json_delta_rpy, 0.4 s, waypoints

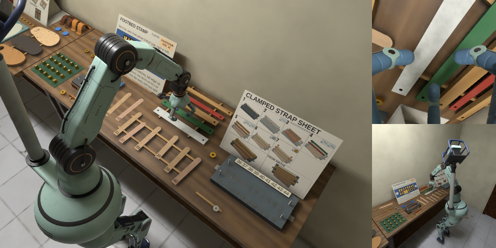R 470 -63 901, 0 0 -100, 100 4 0, 57, tips 0 -36 138, 32 18 138, -32 18 138. Base. Camera -191 -637 1954, 48 39 -79, 63 -77 0

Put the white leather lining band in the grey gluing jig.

{"arm": {"position": {"x": 1.5, "y": -0.7, "z": -67.1}, "rotation": {"roll": -0.4, "pitch": -0.3, "yaw": -2.0}, "thumb": {"thumb_x": 0.0, "thumb_y": -0.6, "thumb_z": 0.4}, "index": {"index_x": 0.4, "index_y": -0.1, "index_z": 0.2}, "middle": {"middle_x": -0.4, "middle_y": -0.1, "middle_z": 0.2}}, "base": {"forward": -0.1, "left": 0.3, "turn_left": 0.0}}
